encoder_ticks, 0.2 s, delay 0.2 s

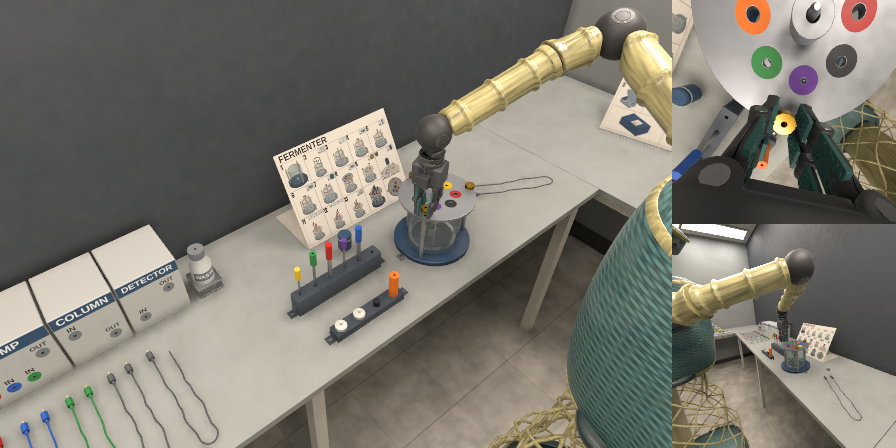R joints 109 28 63 109 -79 -69 -36, 671 -14 210, 0 0 -100, -93 -37 1, 22. Torso joints 724. Base. Camera -34 775 1112, 60 -42 -68, -59 -80 -3
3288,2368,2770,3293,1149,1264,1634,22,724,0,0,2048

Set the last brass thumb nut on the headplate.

3284,2366,2763,3293,1142,1272,1636,0,724,0,0,2048
